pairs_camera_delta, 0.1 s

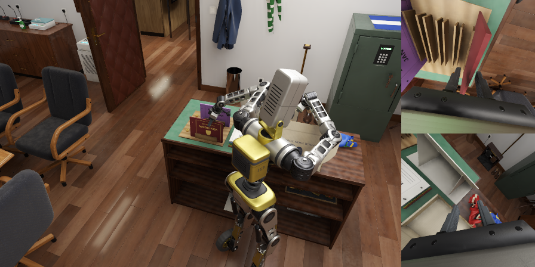R 647 -166 1833, 8 19 98, 71 -70 8, 42. L 68 -73 1999, -32 65 69, -35 60 -72, 34. Base. Camera 2170, -2 -78 -63

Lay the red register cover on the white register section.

R: position x=+0 y=+0 z=+0 | L: position x=-3 y=+6 z=+5 | base forward=+0 left=+0 turn_left=+0.0
